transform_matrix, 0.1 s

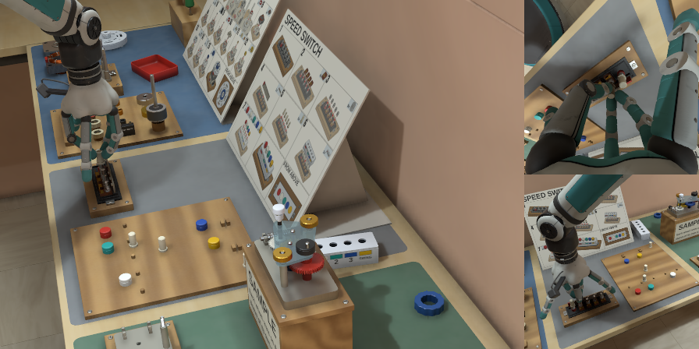R 511 458 875, 0 0 -100, 100 -8 0, 9, tips 0 -11 146, 107 -34 134, 7 10 147, -8 11 146, -102 -33 138. Camera 335 -1027 1642, 28 82 -50, 93 -35 -6
matrix: 0.080 0.997 -0.001 0.511 0.997 -0.080 -0.004 0.458 -0.004 -0.001 -1.000 0.875; gripper: 0.009; thumb: 0.000 -0.011 0.146; index: 0.107 -0.034 0.134; middle: 0.007 0.010 0.147; ring: -0.008 0.011 0.146; little: -0.102 -0.033 0.138

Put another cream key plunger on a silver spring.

matrix: 0.081 0.997 0.000 0.511 0.997 -0.081 -0.003 0.458 -0.003 0.000 -1.000 0.870; gripper: 0.000; thumb: 0.000 -0.007 0.145; index: 0.107 -0.034 0.135; middle: 0.005 0.007 0.145; ring: -0.006 0.008 0.145; little: -0.102 -0.033 0.139
